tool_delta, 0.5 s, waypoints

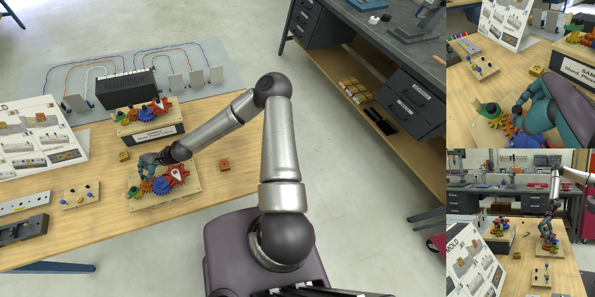R -317 737 335, -42 79 -45, -74 0 68, 7, tips 15 31 124, 16 60 125, 7 45 62, -10 42 56, -22 41 51. Base. Camera 836, 0 85 53, 100 0 0

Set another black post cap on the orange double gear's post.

R494500507500500500493t501512496i502490497m500500501r500500501l500500500
